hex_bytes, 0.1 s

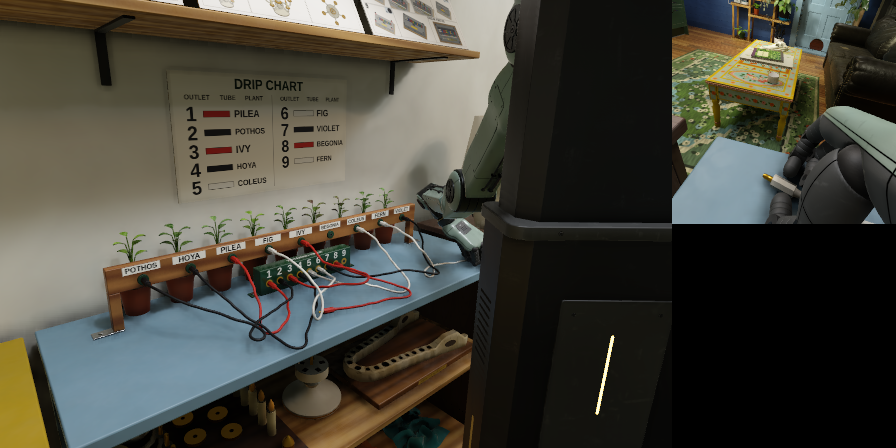R 462 485 1256, 34 91 23, 55 1 -84, 10, tips 23 35 128, 24 77 130, 8 53 89, -13 48 79. Base. Camera 1263, 0 28 96, 100 -1 0

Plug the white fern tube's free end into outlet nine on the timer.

800800800800800800E89800800800800800800800800800800800800800800800
